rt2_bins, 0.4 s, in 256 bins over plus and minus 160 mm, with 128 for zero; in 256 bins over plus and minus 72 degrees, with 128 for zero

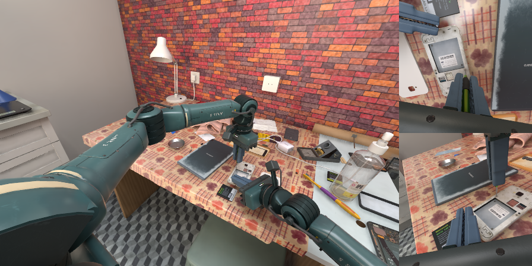R 499 179 42, 37 86 -34, 92 -39 0, 1. L 586 214 58, 1 -1 -100, 38 93 -1, 11. Base. Head 35 30. Camera 102 52 455, 71 49 -51, 57 -82 0

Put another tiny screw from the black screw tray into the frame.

0 135 143 120 128 128 128 254 128 128 128 128 128 128 255 128 128 128 128 128
